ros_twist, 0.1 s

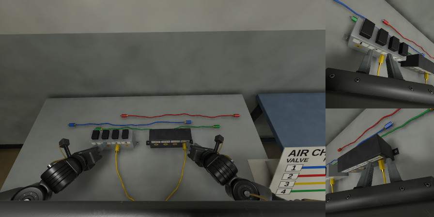R 397 -132 108, 68 29 -67, 0 -92 -40, 32. L 381 271 134, 72 -20 -66, 8 -92 38, 32. Base. Head 0 55. Camera 121 0 787, 58 0 -82, 0 -100 0

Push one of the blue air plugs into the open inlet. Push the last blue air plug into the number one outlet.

right_twist: {linear: {x: 0.117, y: -0.026, z: 0.055}, angular: {x: -0.15, y: 0.24, z: -0.28}}
right_gripper: {position: 0.032}
left_twist: {linear: {x: 0.112, y: 0.193, z: 0.086}, angular: {x: 0.21, y: -0.03, z: 0.52}}
left_gripper: {position: 0.032}
cmd_vel: {linear: {x: 0.000, y: 0.000}, angular: {z: 0.00}}
head: {pan: 0.00, tilt: 0.00}
